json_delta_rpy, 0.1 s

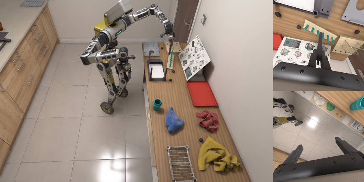R 420 -371 283, 0 0 -100, 97 -23 0, 110. L 552 287 244, 29 19 -94, -55 84 0, 13. Base. Camera 1000 -1190 1238, -32 57 -76, 85 52 3

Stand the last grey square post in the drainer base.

{"left": {"position": {"x": -5.8, "y": -18.3, "z": -8.6}, "rotation": {"roll": -0.2, "pitch": 0.0, "yaw": -0.2}, "grip": 0.00}}
